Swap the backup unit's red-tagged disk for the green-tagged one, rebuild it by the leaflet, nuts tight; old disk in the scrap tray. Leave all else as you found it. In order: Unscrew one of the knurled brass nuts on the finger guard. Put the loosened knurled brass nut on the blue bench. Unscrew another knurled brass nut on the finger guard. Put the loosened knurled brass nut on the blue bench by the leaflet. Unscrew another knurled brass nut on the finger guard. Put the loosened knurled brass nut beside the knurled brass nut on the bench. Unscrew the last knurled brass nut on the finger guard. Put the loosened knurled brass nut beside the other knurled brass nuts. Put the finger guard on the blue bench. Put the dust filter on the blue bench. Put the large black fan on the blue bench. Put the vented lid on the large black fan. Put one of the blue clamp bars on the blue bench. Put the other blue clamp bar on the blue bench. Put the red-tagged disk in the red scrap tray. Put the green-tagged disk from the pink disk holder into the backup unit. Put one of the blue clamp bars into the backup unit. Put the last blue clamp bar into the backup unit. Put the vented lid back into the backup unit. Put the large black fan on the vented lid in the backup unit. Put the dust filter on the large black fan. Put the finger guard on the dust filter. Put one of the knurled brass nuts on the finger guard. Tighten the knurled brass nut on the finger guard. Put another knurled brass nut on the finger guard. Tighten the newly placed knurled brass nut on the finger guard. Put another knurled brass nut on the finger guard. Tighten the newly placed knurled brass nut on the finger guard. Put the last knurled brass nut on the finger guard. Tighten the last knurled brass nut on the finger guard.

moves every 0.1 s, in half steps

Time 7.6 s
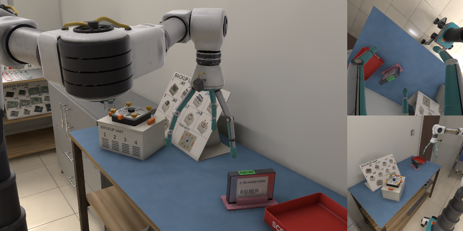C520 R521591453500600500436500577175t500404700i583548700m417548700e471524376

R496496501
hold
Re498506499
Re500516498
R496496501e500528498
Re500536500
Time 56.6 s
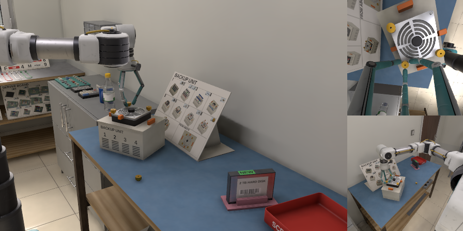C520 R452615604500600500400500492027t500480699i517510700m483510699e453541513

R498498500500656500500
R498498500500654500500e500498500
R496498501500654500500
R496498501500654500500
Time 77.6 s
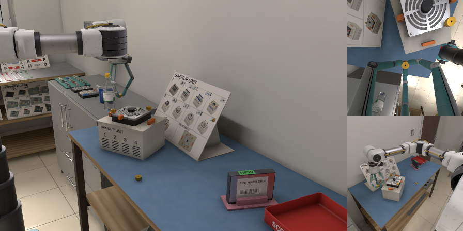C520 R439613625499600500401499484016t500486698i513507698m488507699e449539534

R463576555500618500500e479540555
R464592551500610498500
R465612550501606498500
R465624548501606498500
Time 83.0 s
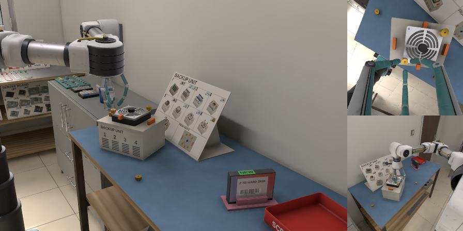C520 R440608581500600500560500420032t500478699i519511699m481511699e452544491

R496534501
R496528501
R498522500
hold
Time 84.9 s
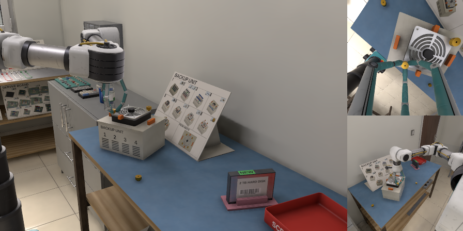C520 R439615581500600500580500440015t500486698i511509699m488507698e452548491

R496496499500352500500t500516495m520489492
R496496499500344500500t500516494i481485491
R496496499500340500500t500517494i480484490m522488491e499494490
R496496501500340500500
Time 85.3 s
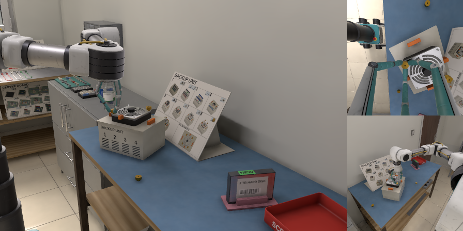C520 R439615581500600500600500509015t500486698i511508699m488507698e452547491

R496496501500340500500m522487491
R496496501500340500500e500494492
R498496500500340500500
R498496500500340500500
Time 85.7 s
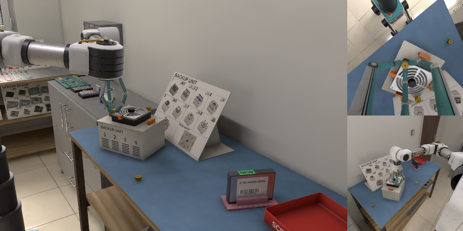C520 R439615581499600500546500589015t500486698i511508699m488507698e452546491

R496496501500340498500e500492494
R496496501500340498500
R496496501500340500500
R498496500500340500500i481483490m521487490
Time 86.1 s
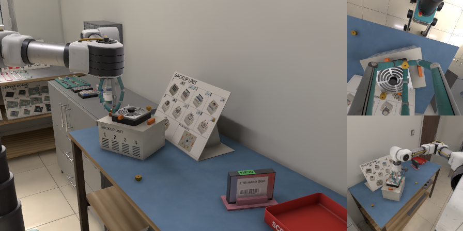C520 R439615581500600500459500591015t500486698i511508699m488507699e452545491

R498496500500340500500e500494498
R498496499500340498500
R498496499500340498500
R498496500500340498500
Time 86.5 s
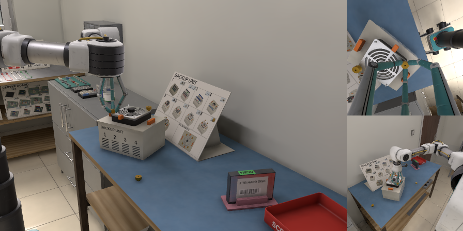C520 R439615581500600500403500524015t500486698i512508699m488507698e452544491

R498496500500340500500e500492498
R498496500500340500500
R498496500500342500500
R498496500500342500500
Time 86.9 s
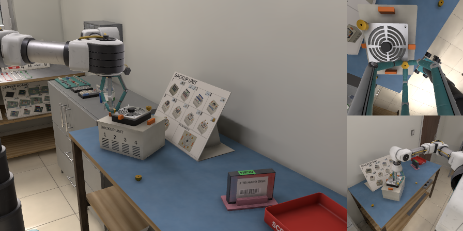C520 R439615581500600500414500449015t500486698i512508699m488507698e452543491

R498496500500340498500
R496496501500348500500e500494492
R496496501502390500500
R496496501500438500500
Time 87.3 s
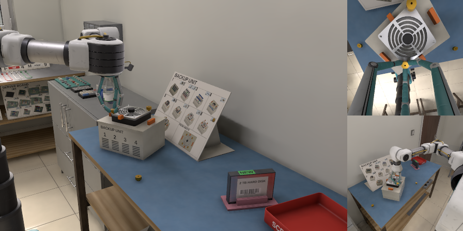C520 R439615581500600500491500400015t500486698i512507699m488507698e452543491

Ri480483489
hold
hold
hold
Rt500509498i490491496m511493496
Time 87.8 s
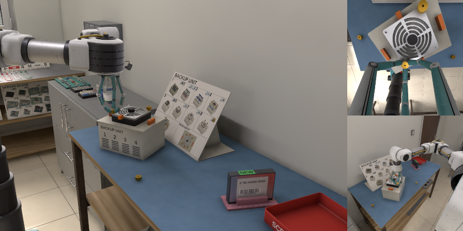C520 R439615581500600500501500400015t500486699i512507698m488507698e452542491

R496496501500508500500t500501500i500500501m500500501
R496496501500548500500t500499500i501500500m499500500
R498496500500594500500t500499499i501501499m499501499
R498496500500632500500t500498499i501501499m499500499
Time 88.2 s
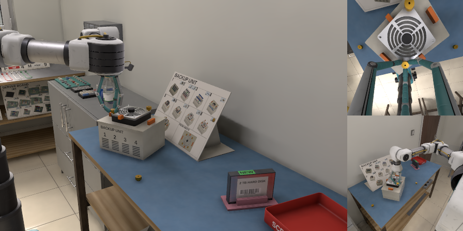C520 R439615581500600500472500404020t500483699i514508699m486509698e452543491

R498498500500648500500t500498500i501501500m498501500e499500496
R498498500500652500500t500498500
R496498501500654500500i501501500
R496498501500654500500t500499500i502501500m498501500
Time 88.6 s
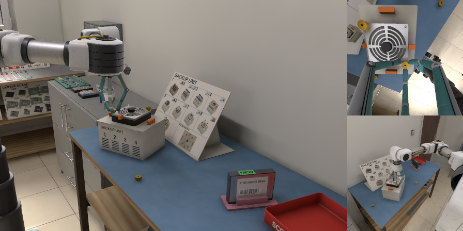C520 R439615581500600500409500458024t500481699i515509699m485509699e452543491

R496498501500656500500t500499501m498501501
R498498500500656500500t500498501i502501501m498501501e499506494
R498498500500656500500
R498496500500654500500
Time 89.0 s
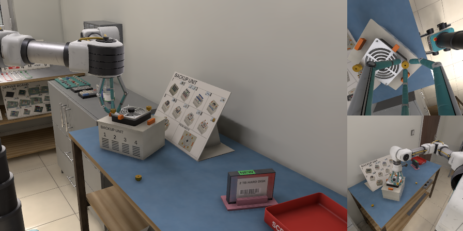C520 R439615581500600500406500533028t500479699i518511700m483511700e452544491

R496498501500654500500e499502496
R496498501500654500500
R496498501500654500500
R496498501500654500500e499504496
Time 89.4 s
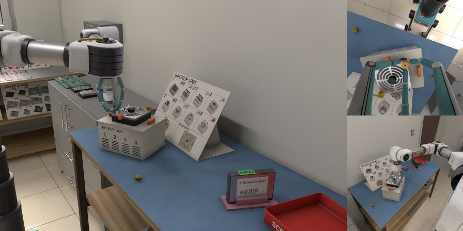C520 R439615581500600500474500597029t500479699i518511700m483511700e452545491

R496498501500654502500
R498498500500656502500
R498498500500656502500e499504494
R498498499500656500500
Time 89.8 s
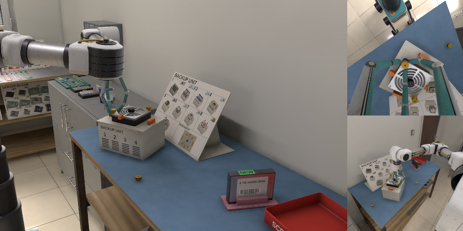C520 R439615581499600500557500582029t500479699i518511700m483511700e452546491

R496496499500654500500
R496496501500654500500e499502496
R496498501500654500500
R498498500500654500500
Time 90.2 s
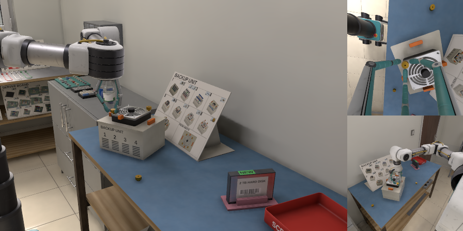C520 R439615581500600500600500509029t500479699i518511700m483511700e452546491

R498498500500654500500
R496498501500654500500e499504496
R496498501500648500500
R496498501500608500500
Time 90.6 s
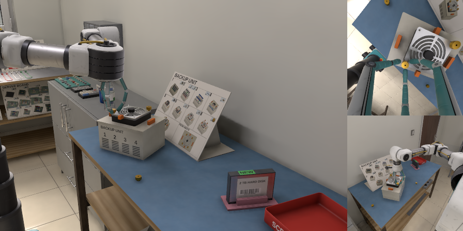C520 R439615581500600500573500431029t500479699i518511700m483511700e452547491

hold
hold
hold
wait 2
Rt500505500i495497500m504497500
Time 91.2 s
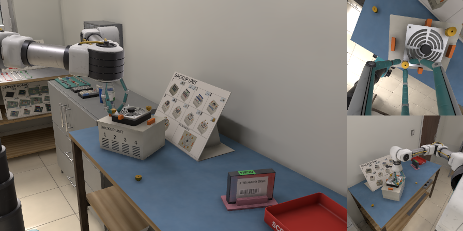C520 R439615581500600500560500420029t500479699i518511700m483511700e452547491

hold
Rt500505500m504497500
R496498501500492500500t500504499i495496498m505497498
R496498501500452500500t500509497i488493495m512493495
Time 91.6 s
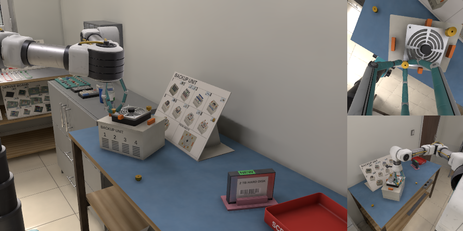C520 R439615581500600500561500421019t500484700i513508700m486508700e452547491

R498498500500402500500t500513495i483490493m517490493
R498496500500364498500t500511496m515492494e500494492
R496496501500348498500t500512495i484488493m517491493
R496496501500342498500t500513496m518491493
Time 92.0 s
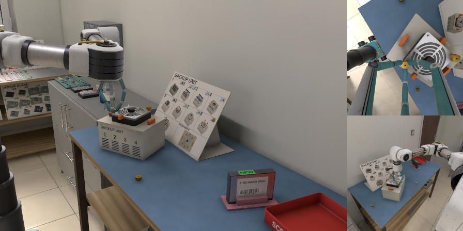C520 R439615581500600500596500472016t500486698i511508699m487507699e452547491

R496496501500340500500t500513496i484487493e500492492
R496496501500340500500m518490493
R496496501500340500500
R496496501500340500500
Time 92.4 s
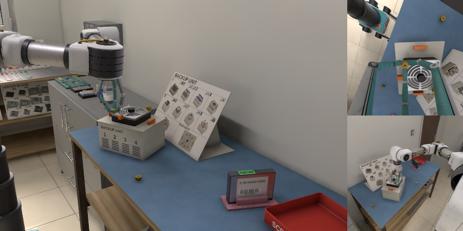C520 R439615581500600500582500557015t500486699i511508699m487507699e452546491

R496496501500340500500e500494498
R496496501500340500500
R496496501500340498500
R496496501500340498500i485486493m518491493
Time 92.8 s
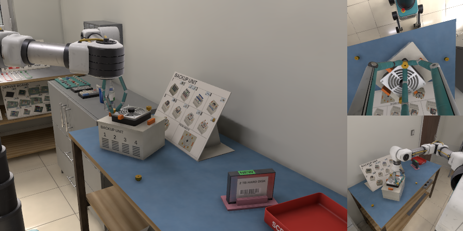C520 R439615582499600500507500600015t500486699i511508699m487507699e452545491

R498496499500340498500e500492498
R498496500500340500500
R498496500500342500500
R498496500500342500500
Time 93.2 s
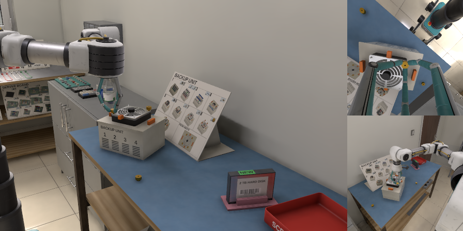C520 R439615582499600500426499567015t500486699i511508699m488507699e452544491

R498496499500340498500e500494498
R496496501500340498500
R496496501500340498500
R498498500500340498500
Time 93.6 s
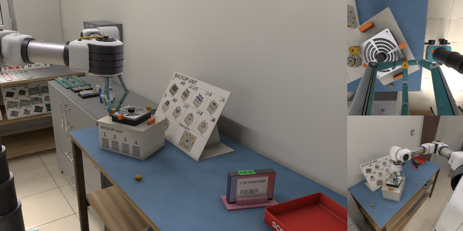C520 R439615581500600500401500485015t500486699i512508699m488507699e452543491

R498498500500340500500e500494492
R498498500500340500500t500512496i486486493m517491493
R498496500500340500500
R498496500500340500500
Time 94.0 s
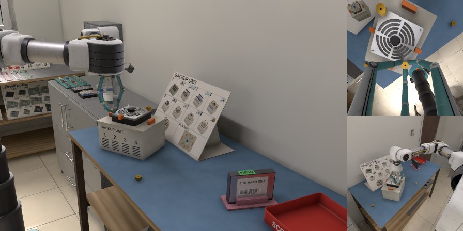C520 R439615581500600500450500413015t500486699i512507699m488507699e452543491

R498496500500348500500e499496490
R498498500500390500500t500513495i485486492m518491493
hold
Rt500511496i488488494m515492494
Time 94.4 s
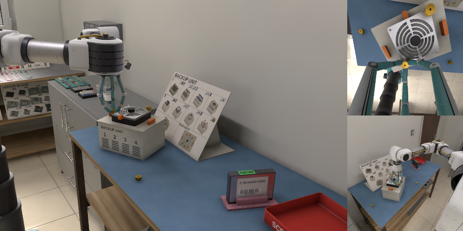C520 R439615581500600500516500401015t500485698i512507699m488507699e452542491

R496496501502494500500t500509498i490490496m511494496
hold
hold
Rt500510497
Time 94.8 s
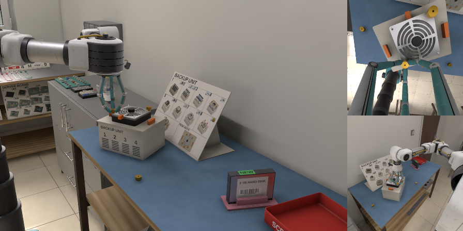C520 R439615581500600500519500402016t500485699i512507699m488507699e452542491

hold
hold
R497498503t500508497i491490495m510494496
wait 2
R497496503t500504499i495495498m505497498
R497496503500508500500t500500501i500500501m501500500
R497496503500548500500t500499500i501500500m499500500
R497498503500596500500t500498500i501500500m499500500
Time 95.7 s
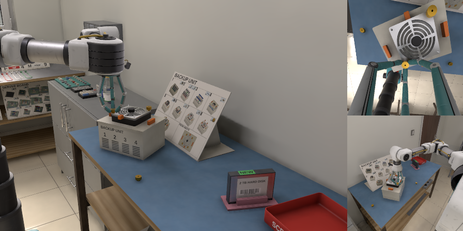C520 R439615582500600500513500401019t500484699i514509700m486509699e452542491

R496498501500636500500t500497500i501500500m499500500e499502496
R498498500498652500500t500497500i502501500m498501500
R496498501498658500500
R496498501498660500500
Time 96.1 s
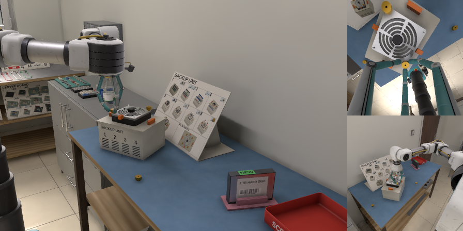C520 R439615582500600500439500421024t500481699i516509700m484509699e452543491

R496500501500660500500t500499500i502501500m498501500e499504496
R498498500500660500500
R498498500500660500500t500499500
R498498500500660500500
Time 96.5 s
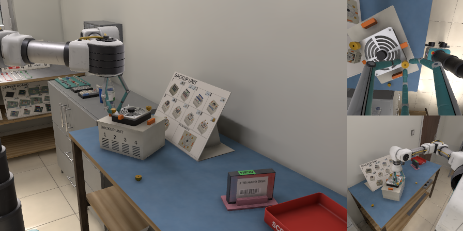C520 R439615582500600500400500499028t500480699i518510700m483510699e452544491

R498498500500660500500e499504494
R496498501500658500500
R496498501500658500500
R496498501500660500500e499504496
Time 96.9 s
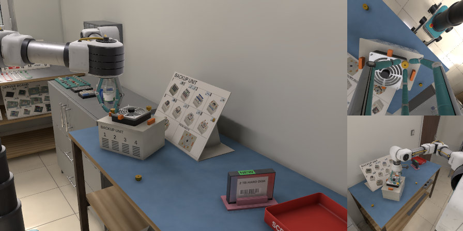C520 R439615582500600500437500577028t500480699i518510700m483510699e452544491

R498498500500660500500
R498498500500660500500
R496498499500660500500e499502490
R496498499500660502500
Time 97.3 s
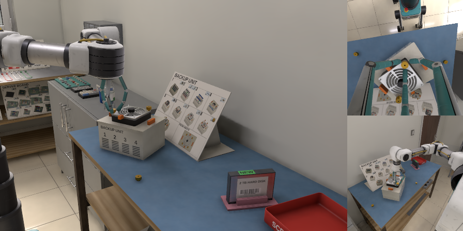C520 R439615582500600500510500600028t500480699i518510700m483510699e452545491

R496498501500660500500
R498498500500660500500
R498498500500660500500e499504494
R498498500500660500500
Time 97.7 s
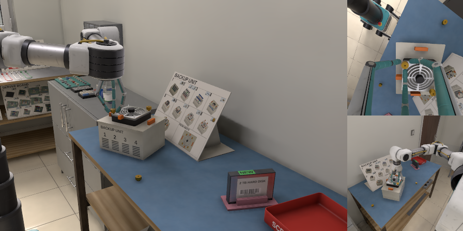C520 R439615582500600500590500544028t500480699i518510700m483510699e452546491

R496498501500658500500
R496498501500658500500e499504496
R496498501500660500500
R496496501500652500500
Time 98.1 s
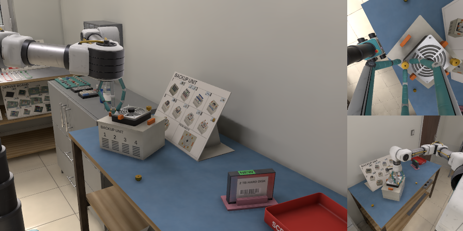C520 R439615582500600500591500458028t500480699i518510700m483510699e452546491

R496498501500610500500
R496498501500562500500
hold
hold
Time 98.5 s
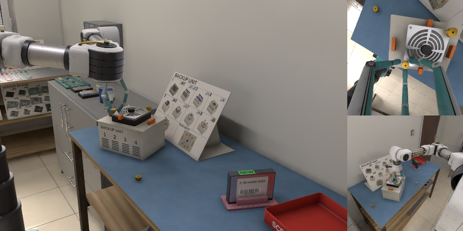C520 R439615582500600500561500421028t500480699i518510700m483510699e452547491

hold
hold
R498498500t500504500i495497499m504498500
R498498500500498498500
Rt500504500i496498500m504498500
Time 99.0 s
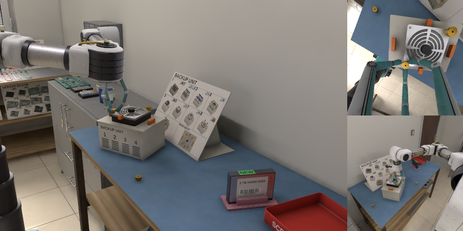C520 R439615582500600500560500420021t500483699i515508699m485509699e452547491

R496498501500492498500t500501500i497499499m503498499
R496496501500450500500t500506498i491495497m509495497
R496498501500402500500t500511496i484491494m515491494e500492492
R498496500500364500500t500513495i482489492m518490492
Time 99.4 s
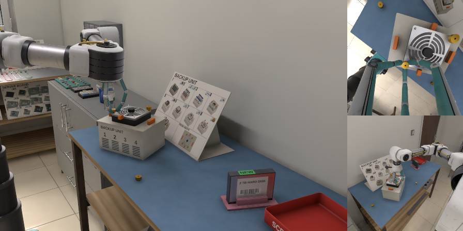C520 R439615582500600500571500429017t500485698i513508699m487507699e452547491

R498496500500348500500m519492492
R496496501500342500500m519493493
R498496500500340500500i484488493m519494493e500492492
R496496501500340500500
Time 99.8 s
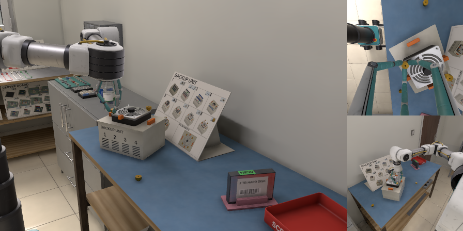C520 R439615581500600500599500516015t500486698i512508699m487505699e452546491

R497496503500340500500
R497496503500340500500
R497496503500340500500t500511497i484488493m520495493e500494498
R497496503500340500500
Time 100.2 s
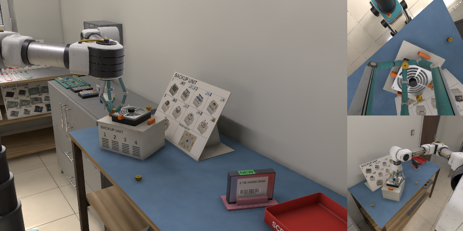C520 R439615581500600500549500587015t500486698i512507699m487506699e452545491

R497496503500340500500
R497496503500340500500
R496496501500340500500e500494498
R494496501500342500500
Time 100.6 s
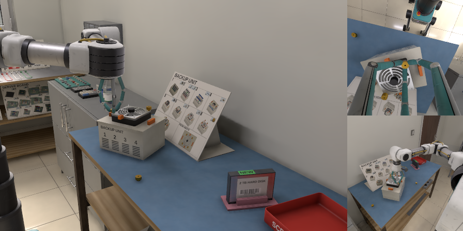C520 R440615581499600500462500593015t500486698i513507699m488506699e452545491

R494496501500342498500
R494498501500340498500
R496498501500340500500e500494492
R496498501500340500500
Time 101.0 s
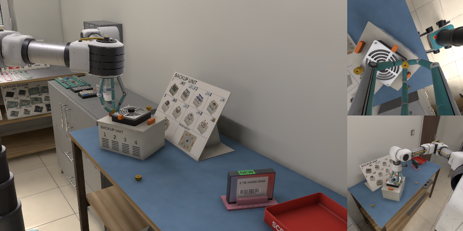C520 R439615582500600500404500529015t500486698i513507699m488506699e452544492

R496496501500340500500
R496496501500340500500
R496498501500340500500i482489492m518496493e500494492
R496498501500340500500
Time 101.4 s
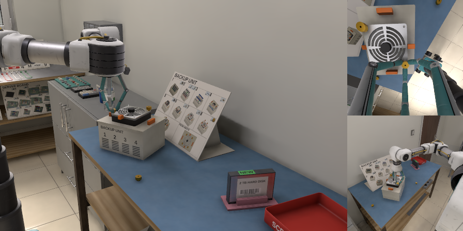C520 R439615582500600500418499443015t500486698i513507699m488507699e452543492

R496498499500340500500
R498496499500340498500
R498498499500348500500
R498498500502390500500
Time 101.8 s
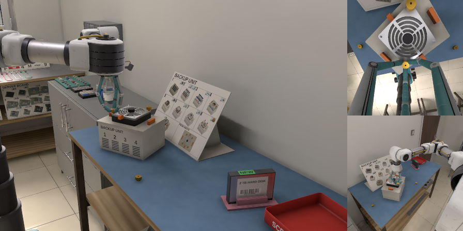C520 R439615582500600500493500400015t500486698i514507699m489507698e452543492

hold
hold
R498498500500494500500
Rt500510496i481490492m518493493
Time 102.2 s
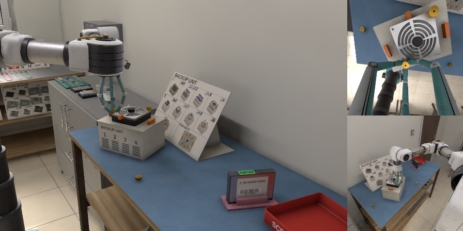C520 R439615582500600500519500402016t500486698i513507699m489508698e452543491

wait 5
R500498500
hold
hold
Rt500508498i485493494m514495495
R498498500500506498500t500503499i495497498m505498498e500492498
R498498500500544498500t500499500i501500500m500501500
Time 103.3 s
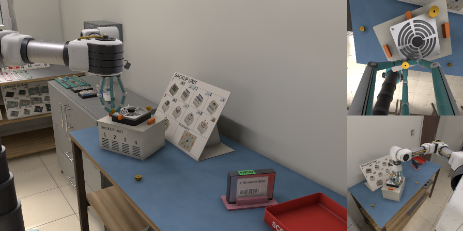C520 R439615582500600500519500402016t500486698i513507699m488507699e452543491

R498498500500590500500t500499500i501501500m499501500
R498498500500626500500t500499500i501501500m499501500
R498498499500640500500t500498500i501502500m498500500
R496498499500644500500i501501500e499500496
